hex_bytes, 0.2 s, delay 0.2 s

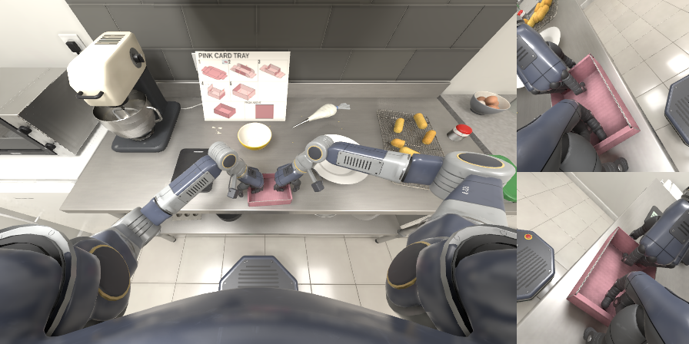R 116 627 311, 22 98 2, -97 22 -7, 17, tips 22 21 123, 16 68 117, 3 38 61, -10 38 59, -21 38 54. L -35 628 299, -22 97 -2, -97 -22 -11, 20, tips 28 -15 123, 17 -59 118, 5 -40 61, -9 -38 59, -20 -38 54. Base. Head 0 58. Camera 639, 0 85 53, 100 0 0

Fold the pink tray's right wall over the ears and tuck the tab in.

800800800800800800BB08008008007FD8147FB80A81980F800800800800800800800800800800800800C347F37F48097F479980F80B7EE811800800800800800800800800800800800
